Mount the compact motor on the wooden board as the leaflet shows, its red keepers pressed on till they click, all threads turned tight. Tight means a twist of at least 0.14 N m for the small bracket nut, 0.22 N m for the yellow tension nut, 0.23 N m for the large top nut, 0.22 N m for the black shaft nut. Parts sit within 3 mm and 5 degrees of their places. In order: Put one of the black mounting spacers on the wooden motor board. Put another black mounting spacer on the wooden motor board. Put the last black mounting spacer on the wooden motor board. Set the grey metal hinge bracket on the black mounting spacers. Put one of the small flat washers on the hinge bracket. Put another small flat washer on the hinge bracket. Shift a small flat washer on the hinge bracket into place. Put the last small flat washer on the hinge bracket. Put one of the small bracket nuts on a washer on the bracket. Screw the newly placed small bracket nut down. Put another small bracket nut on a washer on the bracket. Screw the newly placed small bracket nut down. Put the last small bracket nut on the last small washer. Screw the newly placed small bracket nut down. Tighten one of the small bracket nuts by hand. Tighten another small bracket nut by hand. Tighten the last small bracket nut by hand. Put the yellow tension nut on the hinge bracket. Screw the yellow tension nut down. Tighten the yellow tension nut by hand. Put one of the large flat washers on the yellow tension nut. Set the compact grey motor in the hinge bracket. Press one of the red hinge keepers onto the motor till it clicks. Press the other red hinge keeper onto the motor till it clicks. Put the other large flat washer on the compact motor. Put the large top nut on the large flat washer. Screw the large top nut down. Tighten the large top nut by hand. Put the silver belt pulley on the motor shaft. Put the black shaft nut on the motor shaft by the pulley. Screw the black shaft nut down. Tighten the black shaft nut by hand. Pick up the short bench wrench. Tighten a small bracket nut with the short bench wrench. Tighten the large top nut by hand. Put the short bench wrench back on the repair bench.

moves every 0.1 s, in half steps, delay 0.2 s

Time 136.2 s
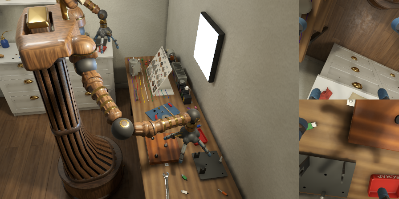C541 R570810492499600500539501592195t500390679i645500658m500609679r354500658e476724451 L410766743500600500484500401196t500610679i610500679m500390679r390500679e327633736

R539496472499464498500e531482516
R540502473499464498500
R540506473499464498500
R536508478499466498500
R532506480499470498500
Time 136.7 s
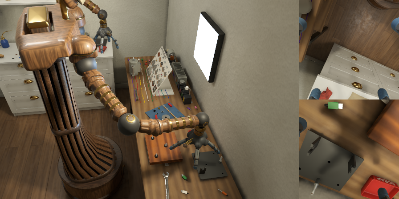C541 R583810484499600500501500600195t500390679i645500658m500610679r354500658e485720456 L410766743500600500484500401196t500610679i610500679m500390679r390500679e327633737

R524506485499478498500
R514504489499486498500
hold
R500498500
hold
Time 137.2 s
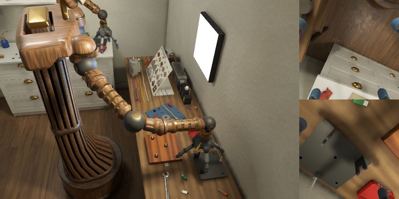C541 R589812480500600500482500598195t500390679i645500658m500610679r354500658e489720460 L410766743500600500484500401196t500610679i610500679m500390679r390500679e327633736

hold
R497498499
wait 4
Ri499500501r501500501
R497498502i491500508r510500508
Ri478500515r522500515
Ri469500518r531500518
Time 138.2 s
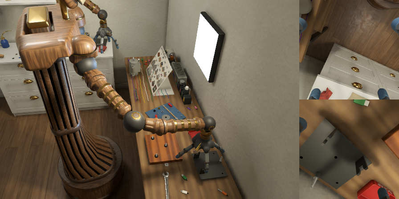C541 R589812480500600500483500599195t500390679i645500658m500610679r355500658e489721460 L410766743500600500484500401196t500610679i610500679m500390679r390500679e327633736

Ri474500514r526500514
Ri485500507
hold
hold
Ri499500500r501500500
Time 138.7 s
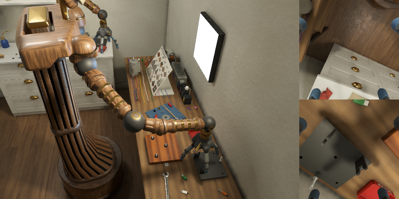C541 R589812480500600500483500599195t500390679i611500679m500610679r389500679e489721460 L410766743500600500484500401196t500610679i610500679m500390679r390500679e327633736

R504502500t500506500i494500500m500495500r506500500
R514512501t500511500i489500500m500489500r511500500
R522524501t500510500i489500500m500489500r511500500
R522534501t500508499i490500499m500489499r510500499
R516538500500502500500t500506499i490500499m500489499r510500499e522514529
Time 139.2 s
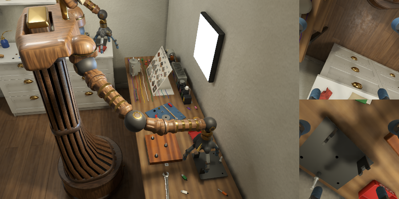C541 R592815480500600500483500599179t500401679i599500679m500599679r401500680e492722463 L410766743500600500484500401196t500610679i610500679m500390679r390500679e327633736

R507540500t500506500i489500500m500489500r510500500e516514523
R500536500t500506500i490500500m500495500r510500500
R497532502t500507500i495500500m500494500r505500500
R497520499t500508500i496500500r504500500
R497508499t500501500i492500500m500491500r508500500
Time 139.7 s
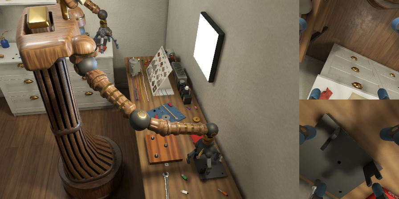C541 R595826480500600500484500599155t500411679i585500679m500586679r415500679e495727469 L410766743500600500484500401196t500610679i610500679m500390679r390500679e327633736

Rt500516501i469500498m500469499r531500498
Rt500501500i501500500m500501500r499500500
Rt500502499i504500500m500503500r496500500
Rt500499499i505500500r496500500
Rt500504500i496500500
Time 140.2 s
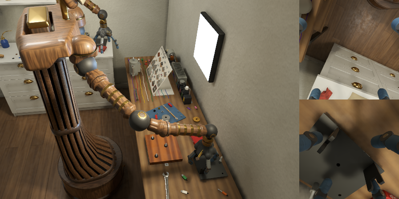C541 R595827480500600500484500599138t500419679i575500679m500576679r425500679e495728469 L410766743500600500484500401196t500610679i610500679m500390679r390500679e326633736

Rt500506500i495500500
Rt500505500i495500500r505500500
Rt500505500i495500500r505500500
Rt500505500i495500500r505500500
Rt500505500i495500500r505500500
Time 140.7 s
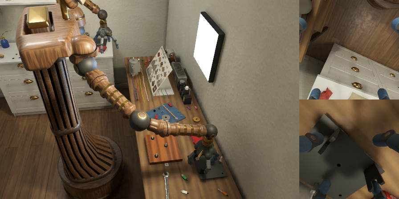C541 R595827480500600500484500599131t500426679i569500679m500577679r431500679e495728469 L410766743500600500484500401196t500610679i610500679m500390679r390500679e327633736

Rt500505500i495500500r505500500
Rt500499500i495500500r505500500
Rt500499500i495500500r505500500
Ri495500500r505500500
Ri495500500r505500500
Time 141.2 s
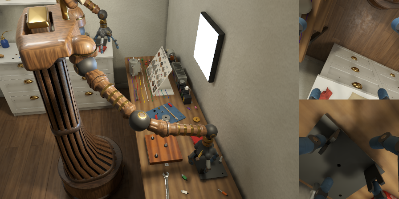C541 R595827480500600500484500599128t500429679i563500679m500577679r437500679e495728469 L410766743500600500484500401196t500610679i610500679m500390679r390500679e327633736

Ri495500500r505500500
Ri495500500r505500500
Ri495500500r505500500
Ri495500500r505500500
Ri495500500r505500500
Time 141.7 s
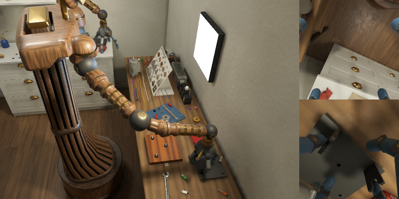C541 R595827480500600500484500599129t500428679i555500679m500577679r445500679e495728469 L410766743500600500484500401196t500610679i610500679m500390679r390500679e327633736

Ri495500500r505500500
Ri495500500r505500500
Ri495500500r505500500
Ri495500500r505500500
Ri495500500r505500500
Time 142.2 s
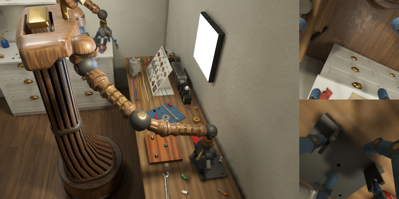C541 R595827480500600500484500599129t500428679i548500679m500577679r453500679e495728469 L410766743500600500484500401196t500610679i610500679m500390679r390500679e327633736

Ri495500500r505500500
Ri495500500r505500500
Ri495500500r505500500
Ri495500500r505500500
Ri494500500r505500500
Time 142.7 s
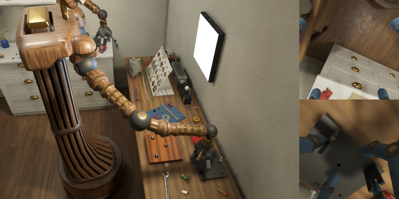C541 R595827480500600500484500599129t500428679i540500679m500577679r460500679e495728469 L410766743500600500484500401196t500610679i610500679m500390679r390500679e327633736

Ri494500500r505500500
Ri494500500r505500500
Ri494500500r505500500
Ri494500500r505500500
Ri494500500r505500500
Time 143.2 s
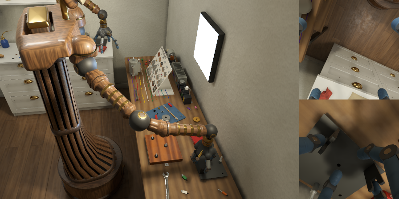C541 R595827480500600500484500599129t500428679i532500679m500577679r467500679e495728469 L410766743500600500484500401196t500610679i610500679m500390679r390500679e327633736

Ri494500500r505500500
Ri494500500r506500500
Ri494500500r506500500
Ri494500500r506500500
Ri494500499r506500499
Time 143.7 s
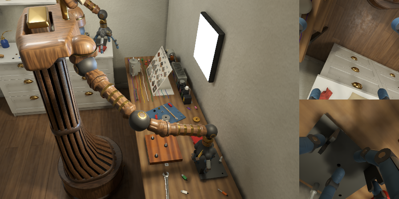C541 R595827480500600500484500599129t500428679i523500680m500577679r475500679e495728469 L410766743500600500484500401196t500610679i610500679m500390679r390500679e327633736

Ri493500499r506500499
Ri494500500r506500500
Ri495500500
Ri494500500r505500500
Ri494500500r506500500
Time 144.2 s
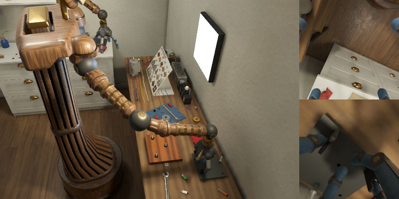C541 R595827480500600500484500599129t500428679i514500679m500577679r483500679e495728469 L410766743500600500484500401196t500610679i610500679m500390679r390500679e327633736

Ri494500500r506500500
Ri495500499r506500499
Rt500502500i496500498m500497500r507500498
Rt500515498i481500487m500479498r518500488
Rt500531494i463500470m500456491r535500471
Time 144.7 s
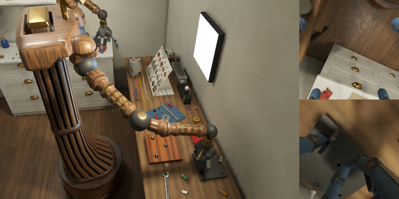C541 R595827480500600500484500599128t500429679i508500679m500576679r491500679e495728469 L410766743500600500484500401196t500610679i610500679m500390679r390500679e327633736

Rt500545485i450500448m500440478r548500449
Rt500546484i449500445m500438476r549500447
Rt500548483i444500447m500436474r551500447
Ri443500447
Ri443500446
Ri444500443r553500444
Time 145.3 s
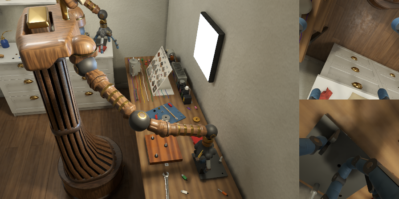C541 R595828480500600500484500599118t500433678i503500679m500571678r492500678e495728469 L410766743500600500484500401196t500610679i610500679m500390679r390500679e327633736

hold
R502488503
R512476504
R520458506
R525444506
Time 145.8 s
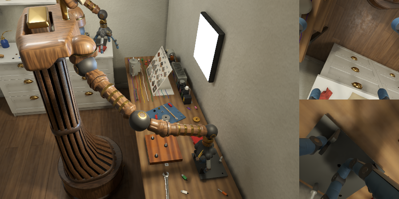C541 R596827480500600500484500599118t500433678i502500679m501571678r490501679e496727470 L410766742500600500484500401196t500610679i610500679m500390679r390500679e327633736

R525432506
R519428505
R515428505e516464504
R512430504e513462502
R503428501e505466492
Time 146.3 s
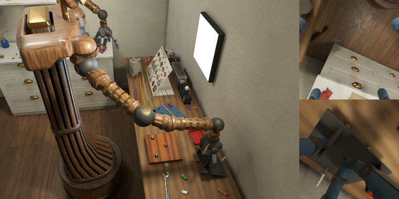C541 R602812482499600500484500599118t500433678i502500679m501571678r490501679e501720472 L410766743500600500484500401196t500610679i610500679m500390679r390500679e326633736

R487424498e491468477
R465428496e473472460
R442438493t500546484i445500442m497435474r555499443e455476445
R442450493501510497500e458482450
R466454497502524499500e477484474
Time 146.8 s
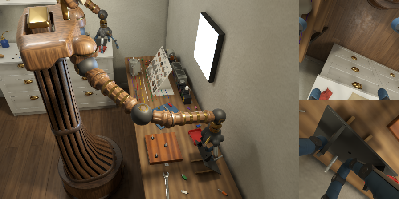C541 R599798481500600499484500599118t500433678i502500679m501571679r490501679e498713466 L411766742500600500484500401196t500610679i610500679m500390679r390500679e326633736

R484460505503534501500e496488493
R486468511500538500500e497492495
R481478514500538500500e493498492
R472482515502536499500m501435474e488502488
R467484515502536499500e484498486
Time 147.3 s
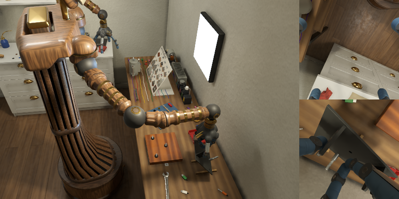C541 R591790482500600499514501599118t500433678i502500679m498571679r490500679e489710457 L411766743500600500484500401196t500610679i610500679m500390679r390500679e326633736

R465484516500536500500e486498488
R469482519500536500500e488502491
R470484520502538499500e490504492
R469486519502538499500e489500490
R469486519500536500500e488502491
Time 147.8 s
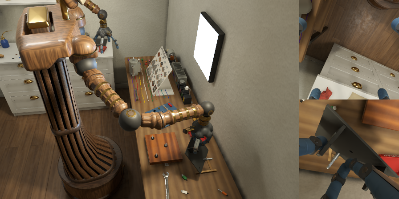C541 R583789486500600500548500588118t500433678i502500679m500571679r490500679e483711453 L410766742500600500484500401196t500610679i610500679m500390679r390500679e326633736

R468482517500536500500e491504494
R468482517500536500500e489506493
R468484517500536500500e485502490
R469484519500536500500e489502493
R469484519500536500500e489502493
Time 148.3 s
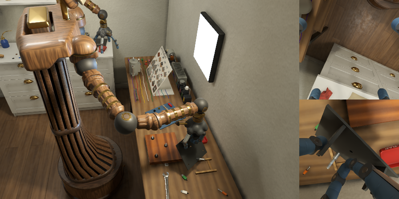C541 R576788490500600500573500568118t500433678i502500679m500571679r490500679e480712450 L410766742500600500484500401196t500610679i610500679m500390679r390500679e326633736

R469484519500536500500e490506495
R468484517500536500500e486504492
R468484517500536500500e490504495
R468484517500536500500e490504495
R469484519500536500500e490504495
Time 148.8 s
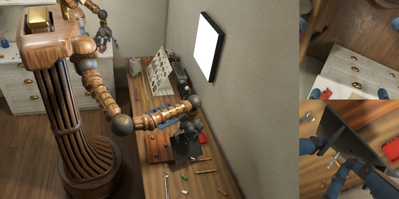C541 R567787495500600500593500536118t500433678i502500679m501571679r490500679e474715447 L410766742500600500484500401196t500610679i610500679m500390679r390500679e327633736

R469484519500536500500e487506494
R469484519500536500500e491506496
R468486517500536500500e491506496
R468486517500536500500e491506496
R468484517500536500500e492508498
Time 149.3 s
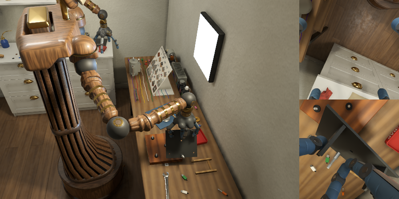C541 R560786499500600500600500505118t500433678i502500679m501571679r490500679e471717446 L410766742500600500484500401196t500610679i610500679m500390679r390500679e327633736

R469484519500536500500e492508498
R469484519500536500500e492508498
R468484517500536500500e492508498
R468484517500536500500e493510500
R468486517500536500500e496506500
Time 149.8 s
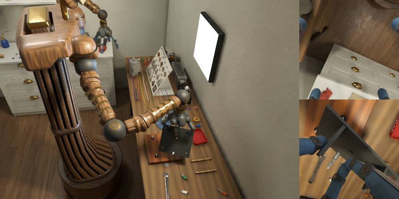C541 R552785504500600500595500470118t500433678i502500679m500571679r490500679e467720444 L410766742500600500484500401196t500610679i610500679m500390679r390500679e327633736

R469486519500536500500e496506500
R469484519500536500500e497510502
R468484517500536500500e493510500
R470484516498536501500e496510500
R470484516499536503500e496510500
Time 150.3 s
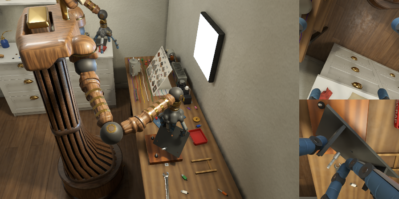C541 R544784508501600500577500436118t500433678i502500679m501571679r490500679e462725444 L410766743500600500484500401196t500610679i610500679m500390679r390500679e327633736

R468486517501536502500e497502499
R469486519500538500500e498472489
R469486519500538500500e499472491
R472486515500536500500e498492497
R473492514501536502500e497510502
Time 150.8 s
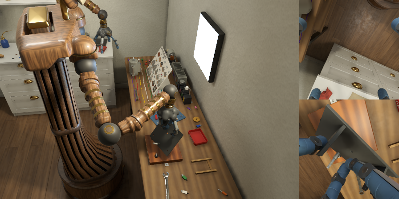C541 R536783513501600500549500413118t500433678i502500679m501571679r490500679e460724442 L410766743500600500484500401196t500610679i610500679m500390679r390500679e327633736

R482500509499534503500e497516502
R489508505498530501500e501516506
R495510503498524501500e500516504
R497504502500518500500e500512504
R497498499500510500500
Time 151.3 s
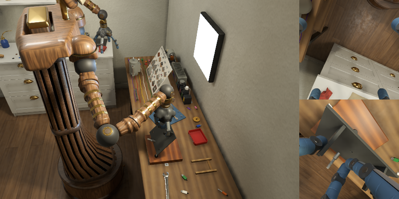C541 R532786515500600500521500402118t500433678i502500679m500571679r490500679e458729443 L410766743500600500484500401196t500610679i610500679m500390679r390500679e327633736

R496492500500504500500e503500501
Re504494500
hold
R498490501
R496498500
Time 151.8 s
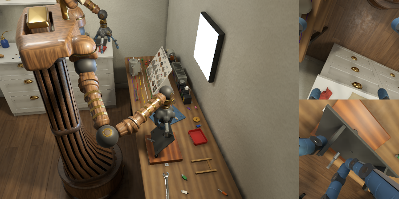C541 R532787515500600500516500401118t500433678i502500679m500571679r490500679e457730443 L410766743500600500484500401196t500610679i610500679m500390679r390500679e327633736

R488508500
R481518500e487512498
R478524499e485514498
R486526499e489514502
R499524503500502500500e501512506
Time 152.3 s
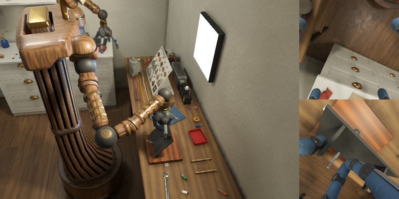C541 R530793515500600500516500401118t500433678i502500679m501571679r490500679e454733443 L410766743500600500484500401196t500610679i610500679m500390679r390500679e327633736

R514522503e512508509
R525520506e522510513
R529520506e525510515
R529524506e524508513
R526526505e523508514
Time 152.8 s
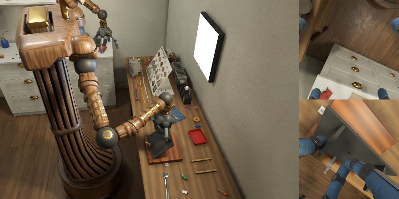C541 R535801516500600500515500401118t500433678i502500679m502571678r490500679e458736446 L410766743500600500484500401196t500610679i610500679m500390679r390500679e327633737

R525528503m497435474e517512513
R525528503e516514514
R524524504e516512514
R519522505e513508511
R514524503e511508510
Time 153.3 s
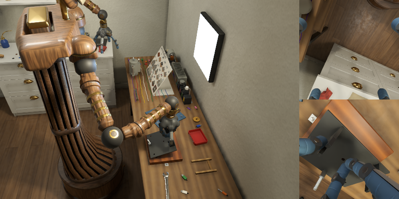C541 R542809517499600500515500401118t500433678i502500679m499571678r490500679e462738449 L410766743500600500484500401196t500610679i610500679m500390679r390500679e327633736

R508516502
R501504502
hold
Rm502435474
hold
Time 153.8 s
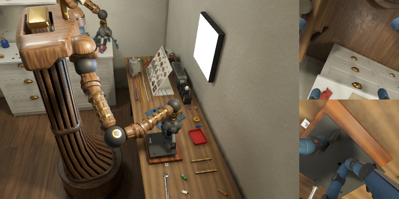C541 R545814517499600500515500401118t500433678i502500679m499571678r490500679e465740452 L410766743500600500484500401196t500610679i610500679m500390679r390500679e327633736

R501494502
R505492501500498500500
R508490502
R511490503501498497500
R511490503
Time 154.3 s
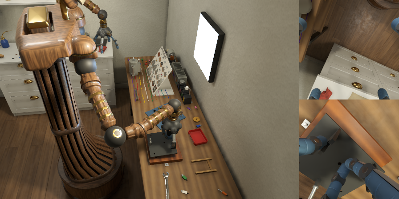C541 R546814518498600500516500401118t500433678i502500679m498571678r490500679e466740452 L410766743500600500484500401196t500610679i610500679m500390679r390500679e327633736

R510490501m504435474
R508492502
R508492502
R505496501
R503502501
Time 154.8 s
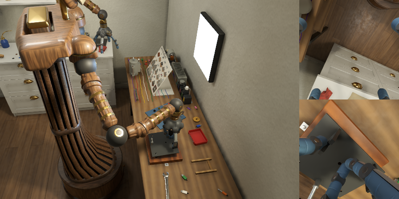C541 R548814518499600500516500401118t500433678i502500679m499571679r490500679e468740453 L410766743500600500484500401196t500610679i610500679m500390679r390500679e327633736

R502502499
R502504499
R503504501
R503504501m505435474
R503504501e503500501
